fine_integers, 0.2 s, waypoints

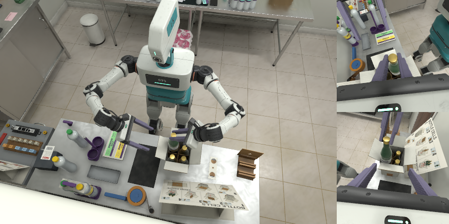R 523 10 349, -4 71 -71, 100 6 0, 101. L 480 133 344, -12 -69 -71, -98 17 0, 28. Base. Camera 866 207 1315, -47 -12 -88, -20 98 -2
52349,1041,34944,-17024,-18032,-7072,10086,48001,13286,34390,15842,-18897,6564,2763,0,0,0

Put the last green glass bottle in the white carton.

52298,1042,34993,-17021,-18037,-7077,10086,47978,13356,31482,15803,-18836,6555,0,2,-4,-3
